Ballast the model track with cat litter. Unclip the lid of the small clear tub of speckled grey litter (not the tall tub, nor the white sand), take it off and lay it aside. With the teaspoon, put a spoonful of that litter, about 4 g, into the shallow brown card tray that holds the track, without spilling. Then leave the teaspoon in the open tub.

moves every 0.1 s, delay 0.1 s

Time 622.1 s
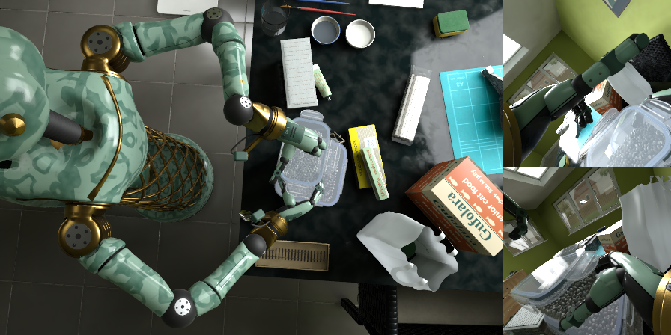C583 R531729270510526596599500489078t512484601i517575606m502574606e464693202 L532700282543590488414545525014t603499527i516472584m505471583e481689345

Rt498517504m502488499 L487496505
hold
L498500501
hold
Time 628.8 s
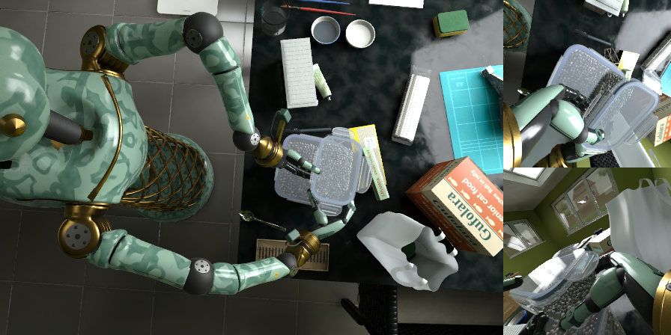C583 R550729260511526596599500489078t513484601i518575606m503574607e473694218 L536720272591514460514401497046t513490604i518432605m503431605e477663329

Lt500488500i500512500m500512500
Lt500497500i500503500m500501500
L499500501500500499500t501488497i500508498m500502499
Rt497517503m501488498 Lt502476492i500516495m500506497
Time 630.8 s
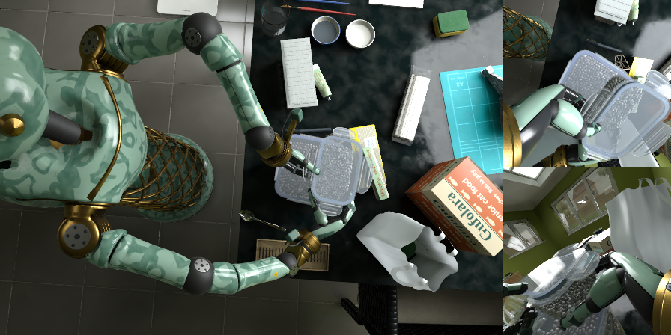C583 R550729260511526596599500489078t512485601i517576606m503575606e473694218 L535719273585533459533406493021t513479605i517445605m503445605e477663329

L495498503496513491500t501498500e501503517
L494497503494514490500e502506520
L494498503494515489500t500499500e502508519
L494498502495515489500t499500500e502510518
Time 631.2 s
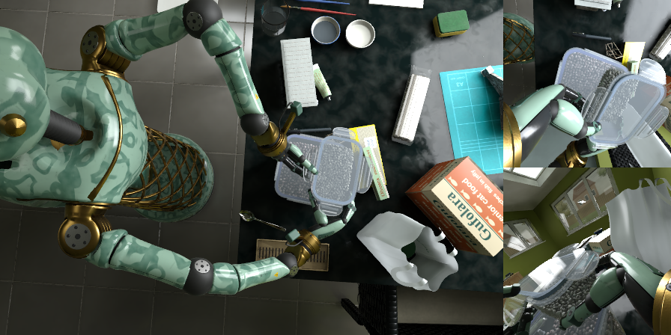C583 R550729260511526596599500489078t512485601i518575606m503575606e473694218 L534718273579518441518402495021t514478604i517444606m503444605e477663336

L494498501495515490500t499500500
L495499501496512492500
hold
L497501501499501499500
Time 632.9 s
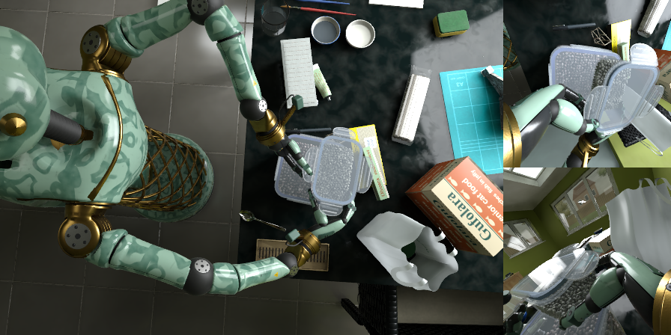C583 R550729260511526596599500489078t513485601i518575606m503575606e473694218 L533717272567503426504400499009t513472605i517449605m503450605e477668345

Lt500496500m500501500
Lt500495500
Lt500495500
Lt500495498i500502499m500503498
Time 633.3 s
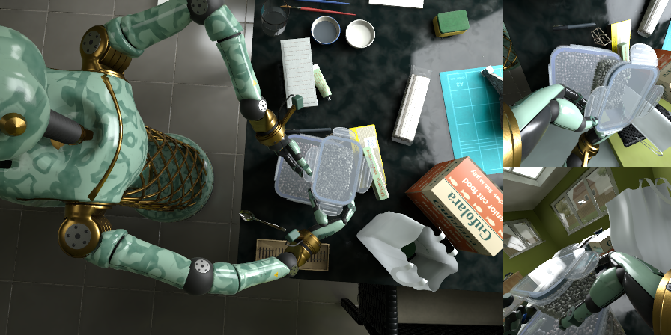C583 R550729260511526596599500489078t513485601i518575606m503575606e473694218 L533717272567503426504400499005t513467605i517447605m503452606e477668345

Lt501488495i500508498m500507497
Lt501487493i500509497
Lt502486494
Lt502483492i499508497m501507497
Lt503481490i499510496m501508496
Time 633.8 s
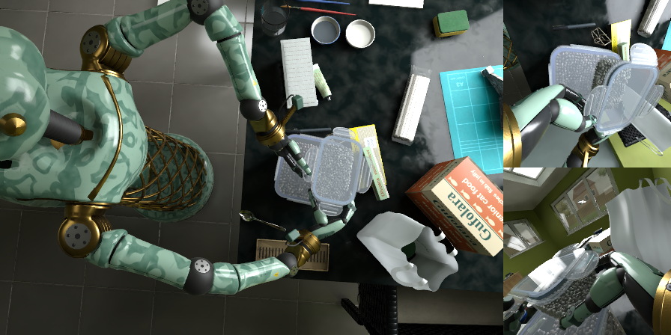C583 R550729260511526596599500489078t513485601i518575606m503575606e473694218 L533717272567503426504400499000t513465603i517451604m503453605e477668345

hold
Lt502481491
Lt503480490i500511495m501509496
Lt503477488i500513494m501510495
R496500501 Lt502481491i500510496m501508496
R496502501
R496503501
R496503501 L497499501
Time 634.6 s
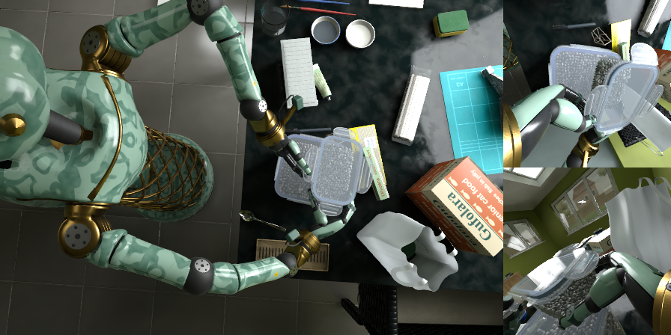C583 R550730260511526596599500489077t514485601i518575606m503575606e473695218 L533717272567503426504400499000t513464603i518451604m504453605e477668345

R497503501 L498497501
R497503501 L498496501t502479489i499512495m500510496
R496503501 L498495501t502476487i499515493m500511495
L498495501t502474485i499518492
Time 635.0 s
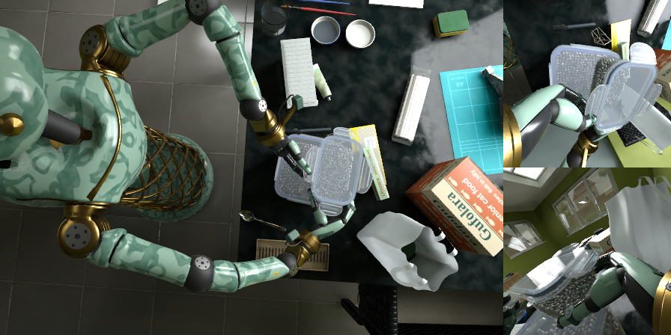C583 R550730260511525596599499489077t516485601i518575606m504574606e473696219 L532716272567504426504400499000t514464603i518450604m503454605e477667344

R497503501 L498494501
Rt498530504i499472495m500482496 L497495502t502476487i500515493m502508496
Rt498533503 L498498501t501482492i500511496m502505498
Lt501482491
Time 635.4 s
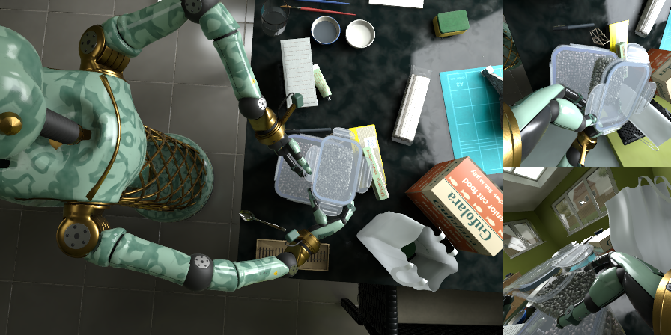C583 R550730260511525596599499489077t516485602i519575606m504574606e473696219 L532713272567503426504400499000t514464603i518451604m503456604e476665344

R497503501 L499500500
L499500501
hold
hold
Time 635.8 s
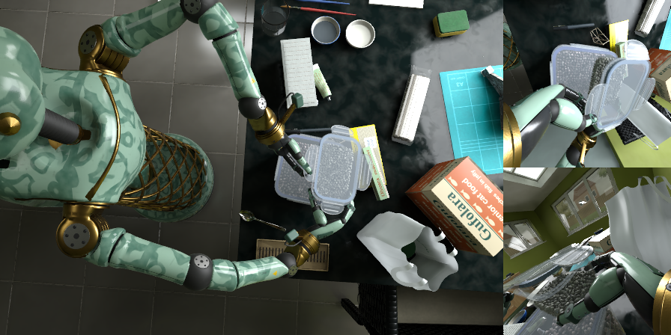C583 R549730260511525596599499489077t517487602i520576605m504575606e473696219 L532713272567503426504400499000t514464603i518450604m504455605e476664344

hold
hold
Rt497534503i498467494m499478496
Rt497536502
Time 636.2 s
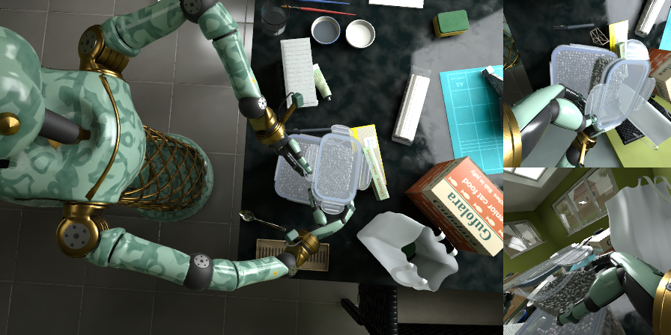C583 R549730260510525596599499489077t517487602i520576605m504575606e473697220 L532713272567503426504400499000t514464603i518450604m504455605e476664344

Lt500482492i499512495m500507496
hold
hold
hold
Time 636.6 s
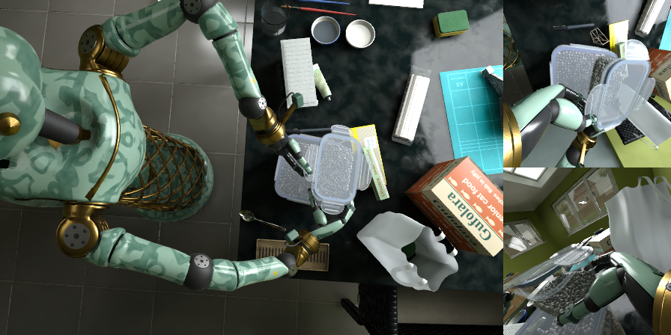C583 R549730260510525596599499489077t517486602i520576605m504575606e473697220 L532713272567503426504400499000t514464604i518451604m503455605e476664344

hold
hold
hold
hold
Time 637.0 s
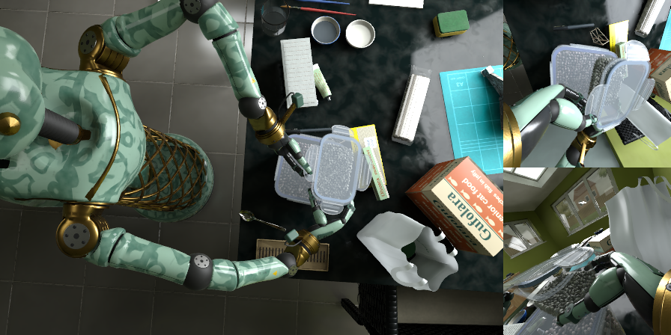C583 R549730260511525596599499489077t517486602i520576605m504575606e473697220 L532713272567503426504400499000t514464604i518451604m503455605e476664344

hold
hold
hold
hold
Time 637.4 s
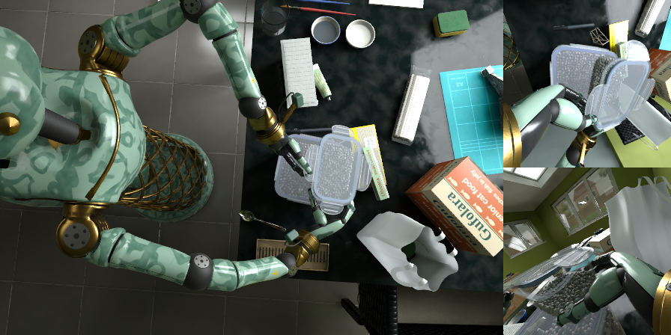C583 R549730260511525596599499489077t517486602i520576605m504575606e473697220 L532713272567503426504400499000t514464604i518451604m503455605e476664344

hold
hold
hold
hold
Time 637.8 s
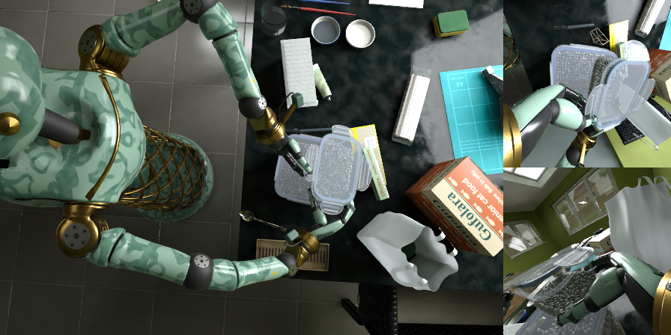C583 R549730260511525596599499489077t517486602i520576605m504575606e473697220 L532713272567503426504400499000t514464604i518451604m503455605e476664344

hold
hold
hold
hold
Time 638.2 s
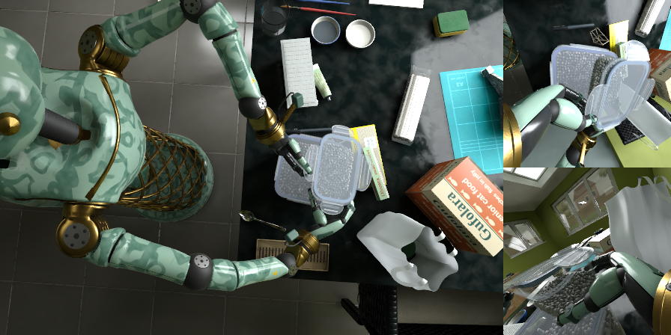C583 R549730260511525596599499489077t517486602i520576605m504575606e473697220 L532713272567503426504400499000t514464604i518451604m503455605e476664344

Lt499482491
hold
hold
hold
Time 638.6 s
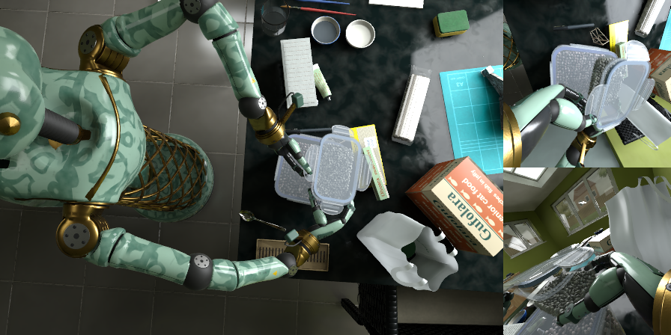C583 R549730260511525596599499489077t517486602i520576605m504575606e473697220 L532713272567503426504400499000t513464604i518451604m503455605e476664344

hold
hold
hold
hold
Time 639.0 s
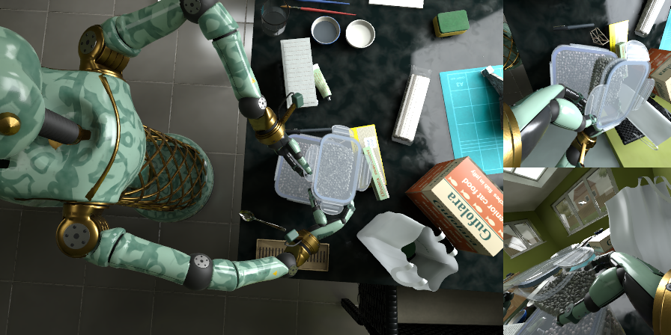C583 R549730260511525596599499489077t517486602i520576605m504575606e473697220 L532713272567503426504400499000t513464603i518451604m503455605e476664344

hold
hold
hold
hold
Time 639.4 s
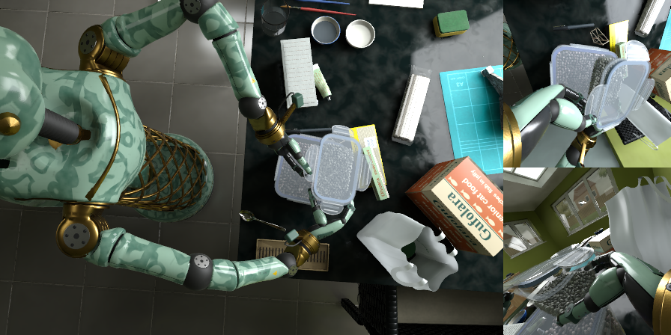C583 R549730260511525596599499489077t517486602i520576605m504575606e473697220 L532713272567503426504400499000t513464603i518451604m503455605e476664344

hold
hold
hold
hold
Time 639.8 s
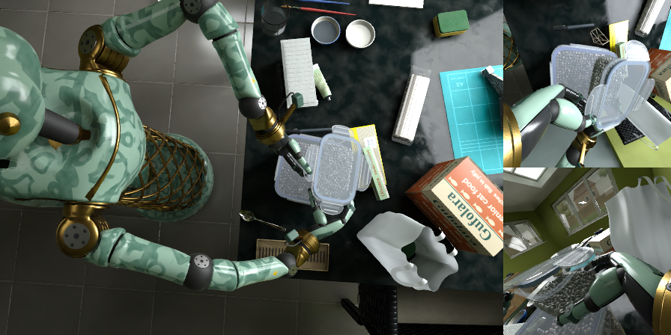C583 R549730260511525596599499489077t517486602i520576605m504575606e473697220 L532713272567503426504400499000t513464603i518451604m503455605e476664344

hold
hold
hold
Lt500483492i498513495
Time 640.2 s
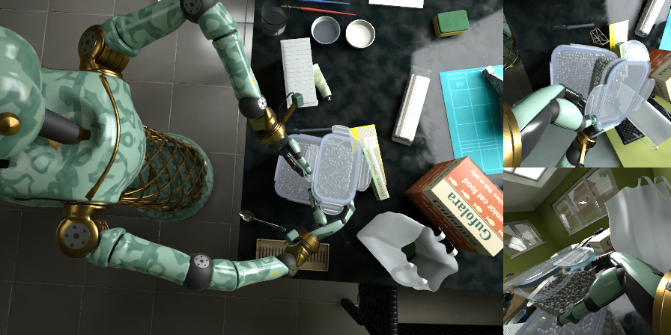C583 R549730260511525596599499489077t517486602i520576605m504575606e473697220 L532713272567503426504400499000t513464603i518451604m503455605e476664344

hold
hold
hold
hold
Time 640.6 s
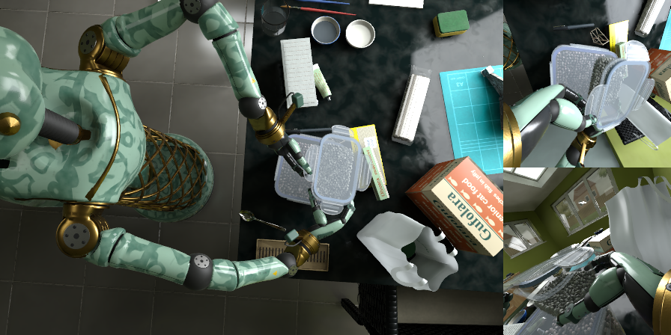C583 R549730260511525596599499489077t517486602i520576605m504575606e473697220 L532713272567503426504400499000t513464604i516451604m503455605e476664344

hold
hold
hold
hold
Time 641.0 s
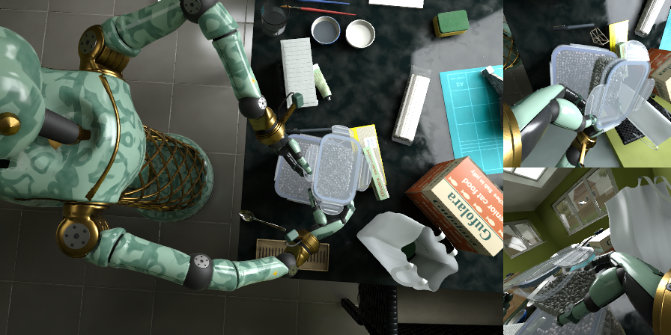C583 R549730260511525596599499489077t517486602i520576605m504575606e473697220 L532713272567503426504400499000t513464604i516451604m503455605e476664344

hold
hold
Lt499483492
hold
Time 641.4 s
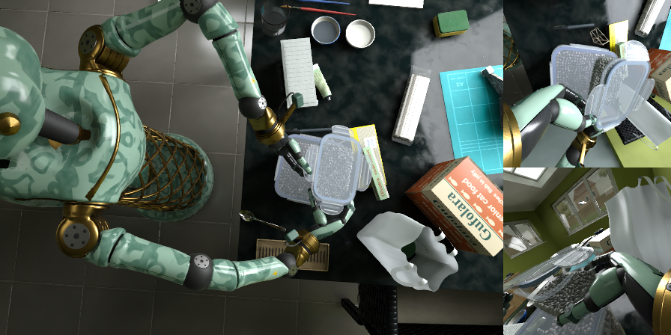C583 R549730260511525596599499489077t517486602i520576605m504575606e473697220 L532713272567503426504400499000t513464604i516451604m503455605e476664344

hold
hold
hold
hold
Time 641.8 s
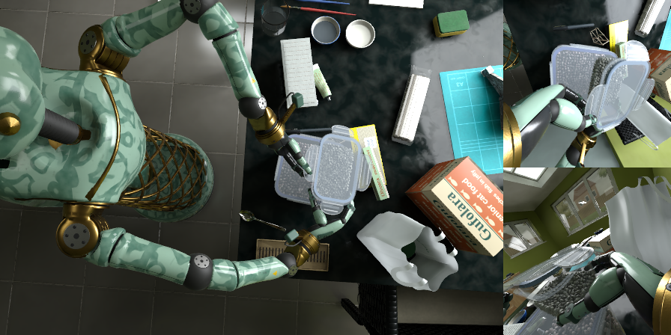C583 R549730260511525596599499489077t517486602i520576605m504575606e473697220 L532713272567503426504400499000t513464604i516451604m503455605e476664344

hold
hold
hold
Lt498483492i501513494
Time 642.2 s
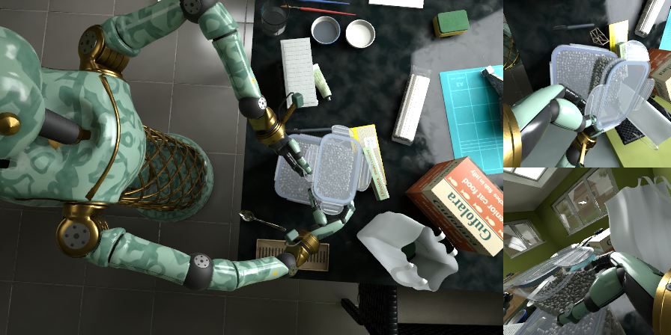C583 R549730260511525596599499489077t517486602i520576605m504575606e473697220 L532713272567503426504400499000t513464604i516451604m503455605e476664344

Le499494493
L499499500e497489489
R498500501 L501491499e492479480
R498498501 L506481498e480462457
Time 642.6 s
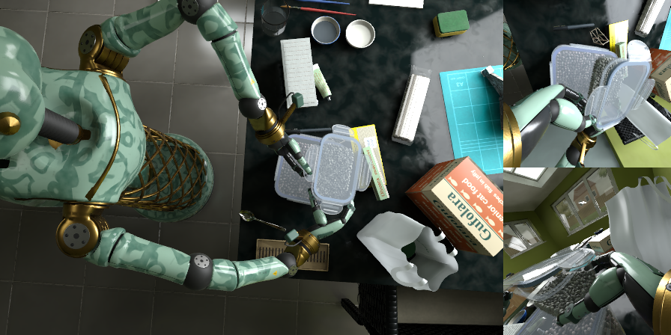C583 R549730260511525596599499489077t517486602i520576605m504575606e473697220 L532713272567503426504400499000t513465604i519452604m503455605e475662342

R497497501 L510475498t500480490i498513494m501507496e473462442
R497498501 L512472499t500477488i498515493m501509496e478478451
L513475498t501474486i498517491m501510495
L515478499
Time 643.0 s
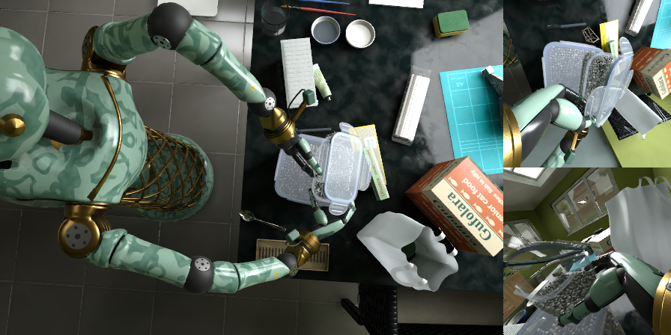C583 R550730260510526596599499489077t515487602i519576605m503575606e473695219 L537703271567503426504400499000t513465604i518452604m504455605e466648323

L518481498t501474486i498518491
L521484497
L523488496
L523491496e521529496
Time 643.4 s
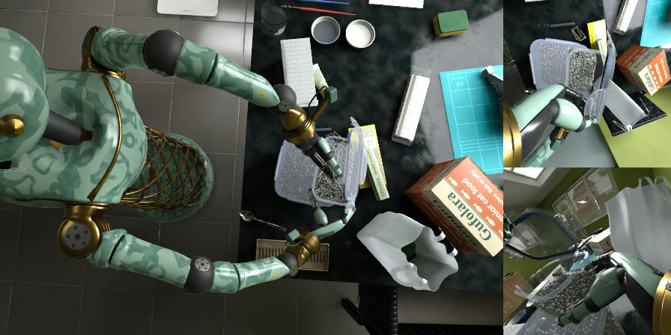C583 R550730260511526596599499489077t515487602i519576605m503575606e473695219 L546694269567504426504400499000t512465604i519453603m505454605e465651313

L518495497
L512498500
L508499500t503473486i499516492
L510497501499499499500
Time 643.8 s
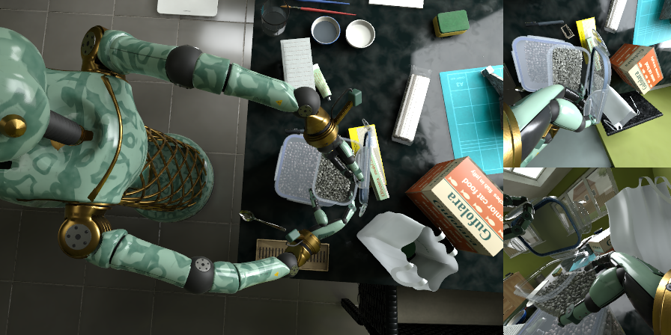C583 R550730260511526596599499489077t515487602i519576605m503575606e473695218 L556691267567504426504400499000t512465604i518453603m505454605e472660312

L508498501t503475487i500515493
L501501500t503473485i502516492e515538505
L496501501500500499500t502474487e508524504
L494499503t501482492i499511495m500508496
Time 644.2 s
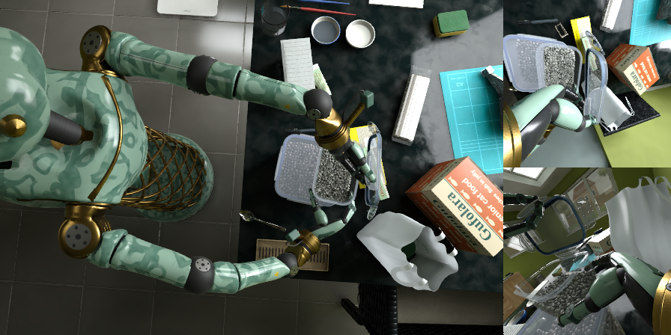C583 R550730260511526596599499489077t515487602i519576605m503575606e473695218 L560691266567504426505400499000t512465604i518452603m504454605e478674313

hold
hold
hold
hold
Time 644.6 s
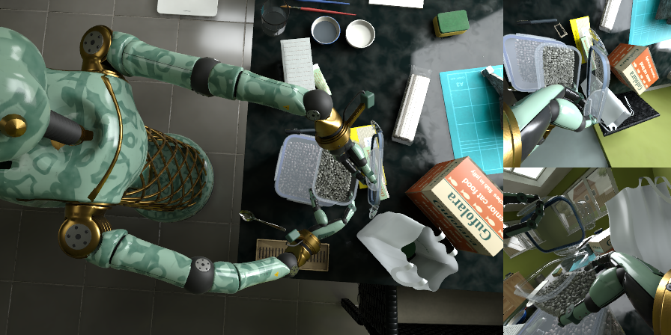C583 R550730260511526596599499489077t515487602i519576605m503575606e473695218 L561691266567504426504400499000t512465604i518453603m505454605e478676313

Rt499534503i499471496m500483498
R496497501t499518503i499487499m500495498
Rt499502500i499512497m500511497
Rt498492495i499523492m500522493 Lt502481491m499509495
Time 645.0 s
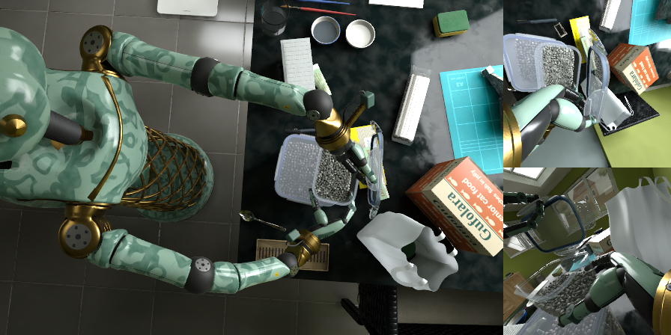C583 R550730260510526596599499489077t515487602i518577605m503576606e473695218 L561691266567504426504400499000t512465604i518453603m505454605e478675313

Rt497488494i500523492m501521494
Rt496490494i500514494m501516494
Rt500497497i500504498m500506497
R495499500t501500500i500499500m500502499
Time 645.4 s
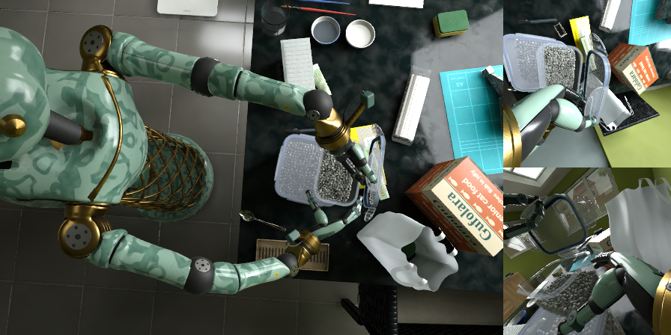C583 R550729260511526596599499489081t512478597i518601597m504599599e473694218 L560691266567503426504400499000t512465604i518452604m503455605e478675313

R493498490
R491498479
R487497473 Lt503481492
R483496471
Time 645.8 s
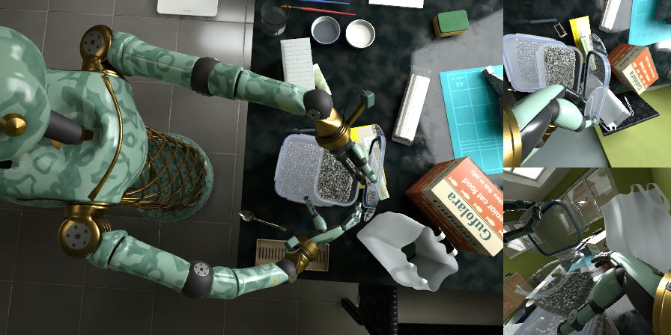C583 R549729255511526596599499489081t513478597i518600597m504601598e472694215 L561691266567503426504400499000t512465604i518452604m503455605e478675313

R477495469
R472494469
R473494474
R478495481
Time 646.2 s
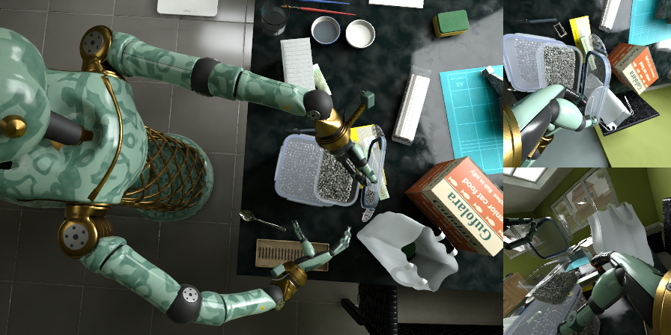C583 R540727240511526596599499489081t513478597i518600597m504601598e466688204 L561691266567503426504400499000t513465604i518452604m503455605e478675313

R487497490
hold
hold
hold
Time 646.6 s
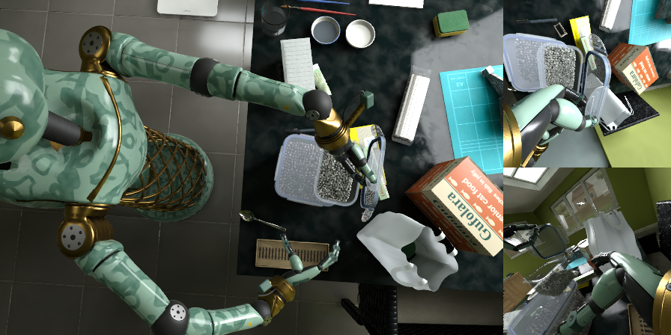C583 R535726234511526596599499489081t513478597i518600597m504601598e462686200 L560691266567503426504400499000t513465604i518452604m503455605e478676313

hold
hold
R498499501
hold
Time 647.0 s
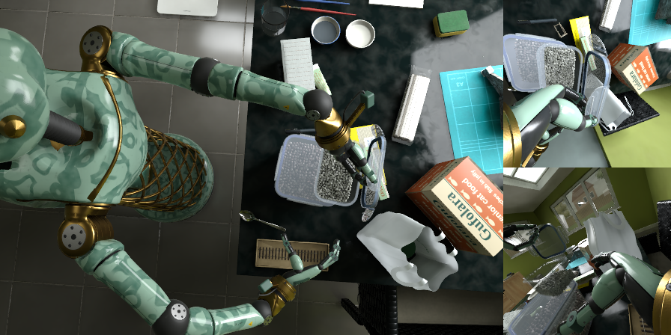C583 R535726234511526596599499489081t513478597i518600597m504601598e462686200 L560691266567503426504400499000t513465604i518452604m503455605e478676313

hold
hold
R498497502 L494499503
R498492501e501499501 L493494503e501495500
R497485501e501492501 L493487503e501488500
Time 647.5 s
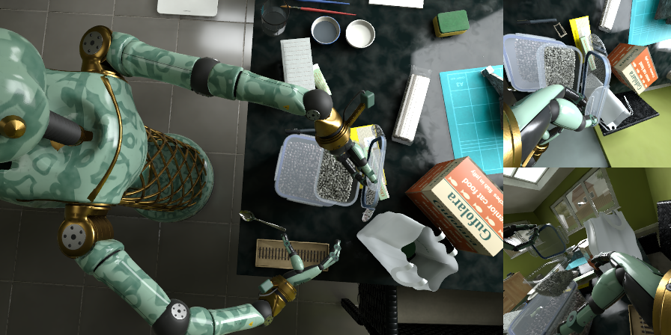C583 R535726234511526596599499489081t513478597i518600597m504601598e462686200 L561690266567503426504400499000t513465604i518452604m503455605e478675313

R497479501e502485502 L493480503e501483500
R497474502e503480503 L493475503e500479500
R498474502e503480504 L494477503e500479500
R498476502e504481504 L494479503e500480500
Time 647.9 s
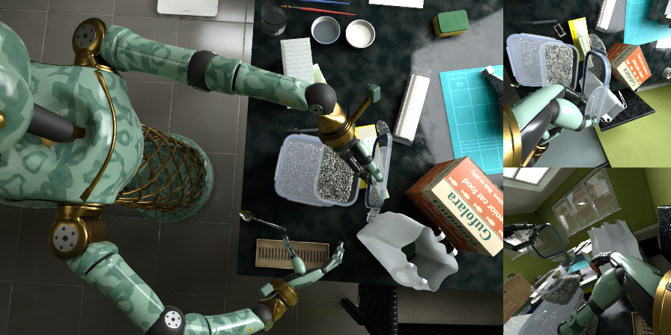C583 R535716234511526596599499489081t513478597i518600597m504601598e461678199 L560680266567503426503400499000t513465604i518452604m503455605e478667313

R498478502e504482504 L494479503e500480500
R498478502e504482504 L494479503e500479500
R498477502e504481504 L494479503e500479500
R497476501e503481503 L493478503e500479500
